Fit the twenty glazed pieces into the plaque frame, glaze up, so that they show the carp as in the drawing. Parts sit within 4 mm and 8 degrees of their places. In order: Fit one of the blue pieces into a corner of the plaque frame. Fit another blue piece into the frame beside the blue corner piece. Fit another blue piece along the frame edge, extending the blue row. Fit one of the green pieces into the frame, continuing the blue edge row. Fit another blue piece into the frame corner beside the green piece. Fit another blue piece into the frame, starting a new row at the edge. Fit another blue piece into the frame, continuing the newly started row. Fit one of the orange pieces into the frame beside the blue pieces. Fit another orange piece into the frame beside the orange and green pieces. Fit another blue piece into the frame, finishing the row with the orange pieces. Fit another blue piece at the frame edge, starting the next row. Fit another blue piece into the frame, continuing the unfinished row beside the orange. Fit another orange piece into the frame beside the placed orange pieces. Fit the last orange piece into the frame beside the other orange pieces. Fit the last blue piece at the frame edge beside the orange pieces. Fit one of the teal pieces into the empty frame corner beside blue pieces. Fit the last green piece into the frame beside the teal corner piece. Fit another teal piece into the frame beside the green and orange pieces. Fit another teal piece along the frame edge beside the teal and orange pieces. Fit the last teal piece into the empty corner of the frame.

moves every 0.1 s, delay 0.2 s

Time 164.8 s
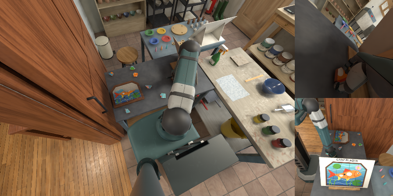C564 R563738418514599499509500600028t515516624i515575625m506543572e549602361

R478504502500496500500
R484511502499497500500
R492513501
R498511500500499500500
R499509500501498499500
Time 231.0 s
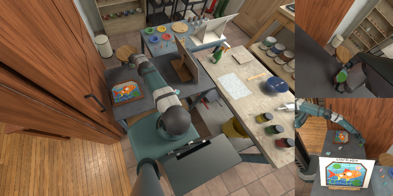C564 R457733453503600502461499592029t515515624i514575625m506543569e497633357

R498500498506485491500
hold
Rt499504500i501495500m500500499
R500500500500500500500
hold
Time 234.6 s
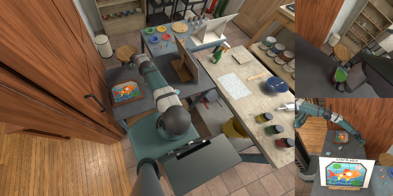C564 R460733454493600498475500597027t515517624i515574626m507543570e499633358

R499483498
R492479485499498500500
R485481470498496499500
R480486460497495499500
R478493456497494498500
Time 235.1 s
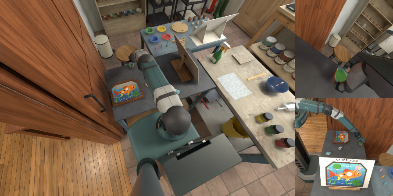C564 R457726449494600498473501596027t515517624i515574626m507543569e497622359

R477498454496493498500
R476500453496493498500
R476500454497493498500
R476500454497493498500
R476500453496492498500
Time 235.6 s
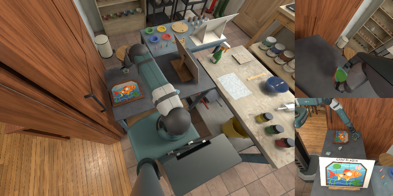C564 R446724425497600492462506592027t515517624i515574626m507543569e489603355

R476500453497492498500
R476501454497492498500
R476502455497492498500
R480502463497493498500
R486503473498495499500
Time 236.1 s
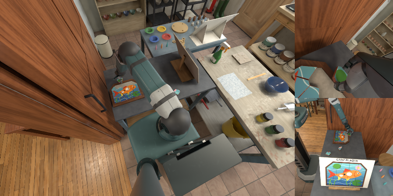C564 R434724401502599487449512585027t515517624i515574626m507543569e479594347

R492502485
R497501495499499500500
hold
hold
R499503500
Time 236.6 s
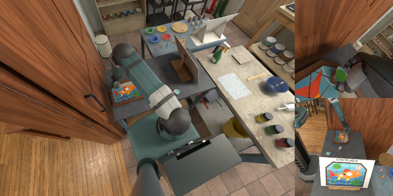C564 R429725391504599485444515582027t515517624i515574626m507543569e474593343

R499505500
R500506500
R500504500
R500503499
R500502498
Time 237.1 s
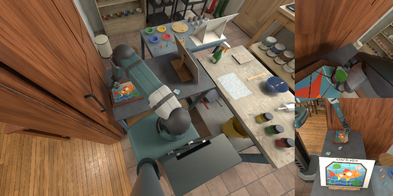C564 R429727391505599485444515581027t515517624i515574626m507543569e474594343

hold
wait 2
Rt500502500i500498500
Rt501500500i500499500
Rt500498500i500502500
Rt500496500i500504500
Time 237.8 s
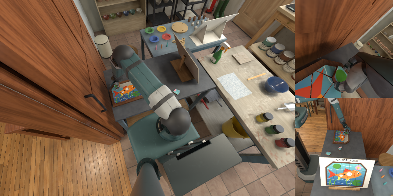C564 R429728390504599485444515581027t515517624i515574626m507543569e474595343

Rt499494500i500508500m500500501
Rt500497500i500506500m500500503
Rt500499500m500500504
Ri500503499
Rm500500502
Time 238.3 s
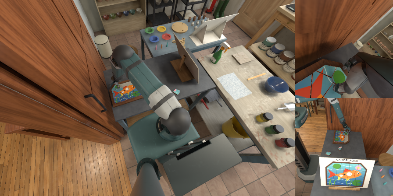C564 R429728390504599485444515581035t515512624i515580626m507543571e474595343

hold
Ri500499500
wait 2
R506490498500501500500t500494500i500506500
R516481497500502500500
R531483494501503501500
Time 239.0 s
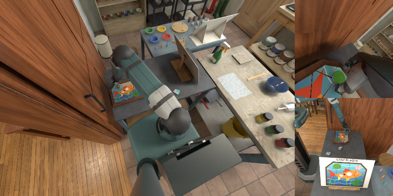C564 R429728390504599485444515581035t515512624i515581625m506543574e474595343

R544491492502505501500
R551496491502506500500
R552498491502507500500
R552500491502507500500
R552500491502508500500
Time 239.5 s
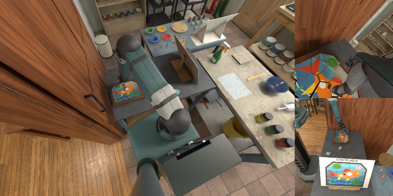C564 R447721387502599487450512586044t515507624i515587625m506543574e481584345

R552500491501508500500
R552501492501509500500
R553501492502509500500
R553500491502510500500
R553500491502511500500
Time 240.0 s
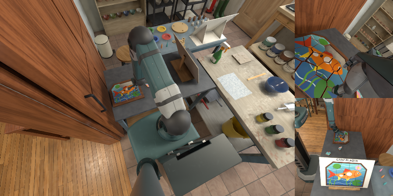C564 R474721382499600491464509593044t515507624i515587625m506543574e494579350

R553500491502511499500
R553501491502511499500
R553501491502512499500
R553501492502513499500
R554502491502514499500
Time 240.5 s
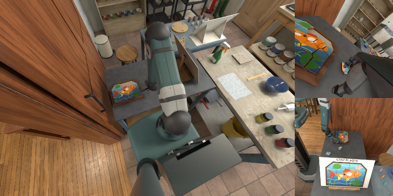C564 R502721377498600495483505599044t515507624i515587625m506543574e511579355

R553506491502514499500
R549511491502513499500
R537516493501510499500
R524518496501506499500
R513512498
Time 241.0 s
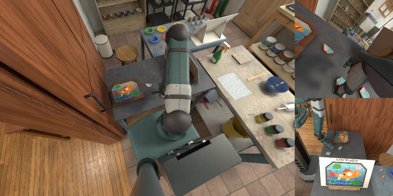C564 R526723372498600499507501600044t515507624i515587625m506543574e532584359

R505504499500501499500
hold
hold
R501504500t500506500i500494500
R501508500
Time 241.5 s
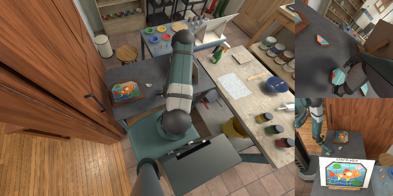C564 R535729371499600500515500599044t515507624i515587625m506543574e538590360

R500510501i500494500
R500509501t500504500i500494500
R500506500t500503500
Rt500503500i500495500
R500500500500499500500t500499500i500500501
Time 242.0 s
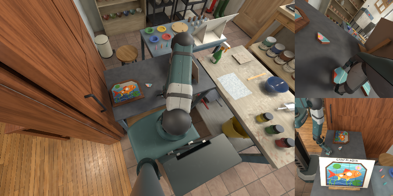C564 R535732371499600500515500599035t515512624i515581625m506543574e538594361

R500500500500498499500t500503500i500496500m500500499
R499500500500490494500m500500497
R497500500499482488500t500504500i500495500
R496500499500479485500t500505500m500500497
R496500499501478485500m500500497
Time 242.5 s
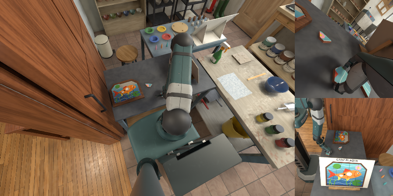C564 R535733371504600500508499600032t515513624i515577625m507543573e537594361

R497501498503479484500
R497501498504479484500i501495499
R497501498505480484500
R497502497506482485500
R498501498505489490500
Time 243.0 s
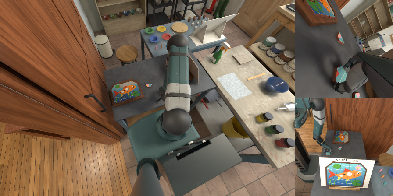C564 R535733371531595511468500595031t515514625i515577626m507543569e533597362

hold
hold
Rt500503500i500497500
R500498500500500500500t500501500i500499500
R500492500t500499500i500501500
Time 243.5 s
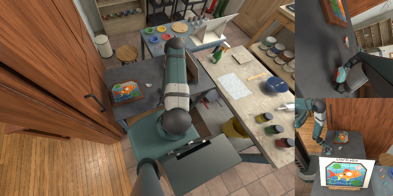C564 R535733371541588523452500588031t515514625i515577625m507543568e531601363

R500488500499502502500t500497500i500503500
R502488501496510509500t500495500i500505500
R503491502493519516500t500494500i500508500m500500503
R503495503493525520500t500496500i500506500m500500504
R504497503495528521500m500500504
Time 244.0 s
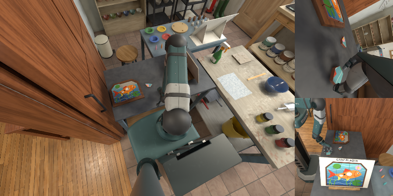C564 R535729371538591518458500591035t515511625i515580626m507543568e532595362

R504498502497529521500m500500503
R504499501500529520500
R505500500502530520500
R504500499504530520500
R504500498507529520500
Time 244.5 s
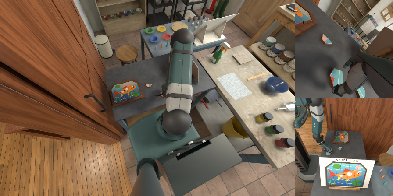C564 R535728371507600500502500600042t515507625i515586626m507543573e537589360

R504501497509528519500
R503503496512527519500
R503504496514525518500
R502503497509515511500
R501501498503505504500
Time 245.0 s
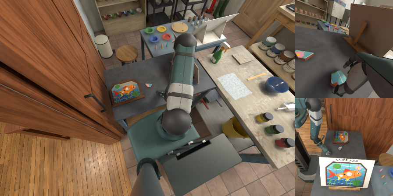C564 R536728371471593521559500581042t515507625i515586626m507543574e542596361

hold
hold
R500505500501500500500t500503500i500496500
R500509500501501501500
R500510500501501501500t500503500i500495500
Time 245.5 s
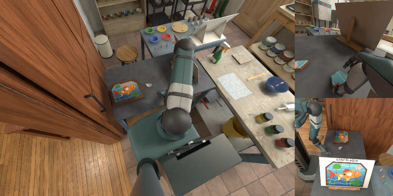C564 R536729370465588533569500572042t515507625i515586626m507543574e543602362

R500509500501501501500t501503500i500495500
R500506500t500503500i500495500
Rt500503500i500495500
Rt500503500i500495500
Rt500504500i500495500
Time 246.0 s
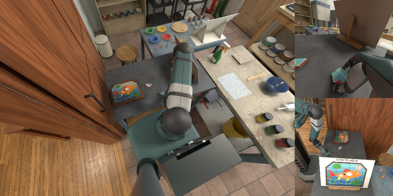C564 R536733370464587535570500571035t515511625i515579626m507543574e543608363

Rt500504500i500499500
R500500501500499499500t500502499i500497499
R499499502495492494500t500503499i500496499m500500498
R498498503490485488500t500504499i500494499m500500497
R498498503489482486500m500500497
